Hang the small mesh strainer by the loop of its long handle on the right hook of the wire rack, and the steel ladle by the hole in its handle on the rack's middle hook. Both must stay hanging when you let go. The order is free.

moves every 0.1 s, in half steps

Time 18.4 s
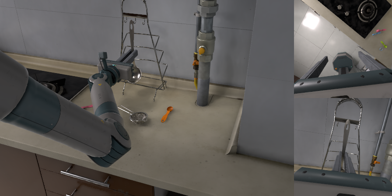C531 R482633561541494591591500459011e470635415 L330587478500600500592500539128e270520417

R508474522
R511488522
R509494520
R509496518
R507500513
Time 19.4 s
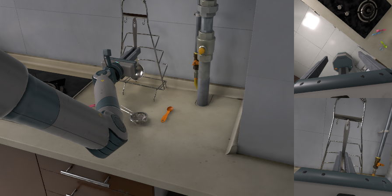C531 R485635568541493591591500459011e468632421 L330587478500600500592500539128e270520417

hold
hold
R498496496
hold
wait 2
R500496497500500500519
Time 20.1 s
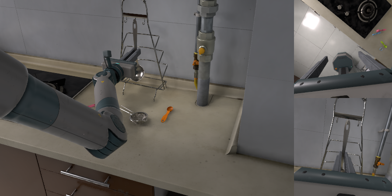C531 R485636568541494591591500459012e467633421 L330587478500600500592500539128e270520417

hold
hold
hold
hold
hold
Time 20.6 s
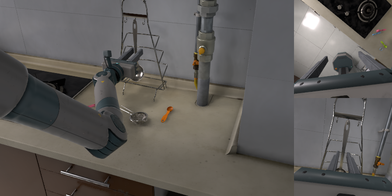C531 R485636568541494591591500459030e467633421 L330587478500600500592500539128e270520417

R489496476
R478498454
R467500432500496500500
R464502427498490499500
R468508438497478497500
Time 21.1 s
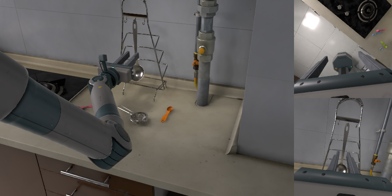C531 R480636558539494592592499461030e471635414 L330587478500600500592500539128e270520417

R474514456494466495500
R478522470489456494500
R480526477485452493500
R481528479482452493500
R483530479479454494540
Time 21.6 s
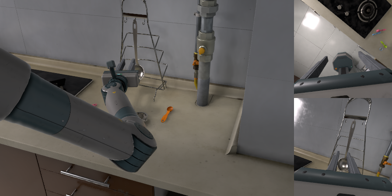C531 R476642553511501599599494489030e486628404 L330587478500600500592500539128e270520417

R483530479477456494540
R486532479474456494538
R486534479472458493500
R489536478469458493500
R490536477468460492500
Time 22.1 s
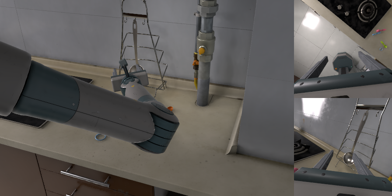C531 R474648550485517597598490517080e499614403 L330587478500600500592500539128e270520417

R495536478465464492500
R496536476462466490500
R500538477460468489500
R503536474460470489500
R507536469459472487500
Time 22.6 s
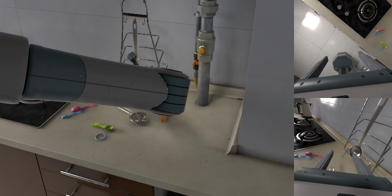C531 R473657546464544582590492543080e507595411 L330587478500600500592500539128e270520417

R510534465457474486500
R510532462457476483500
R511530460455478482500
R510530459455482479500
R507528462455486479500
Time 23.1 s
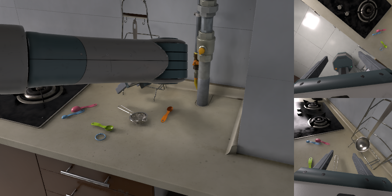C531 R475664539459569560581498558080e507581420 L330587478500600500592500539128e270520417

R506526464455490476500
R503524467456492475500
R502522468457494471500
R501518470458496469500
R500516472458498469500
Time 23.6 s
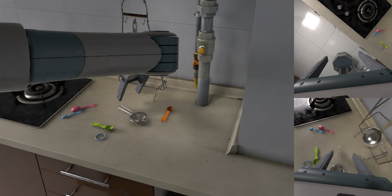C531 R475669534469588537578502562080e503579428 L330587478500600500592500539128e270520417

R498514473459500467500
R498512473459500467500
R498510473462500467500
R497508475465500467500
R499504479470500471500
